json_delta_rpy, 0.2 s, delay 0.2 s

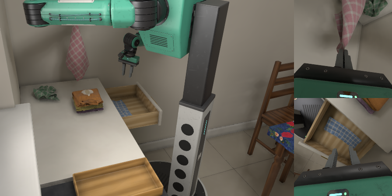R 351 -100 938, 10 2 -100, 98 16 10, 33. L 617 23 1225, 71 -11 -69, 8 99 -8, 2. Base. Camera -456 1192 1633, 40 -78 -49, -87 -49 7

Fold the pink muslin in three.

{"left": {"grip": 0.00}}
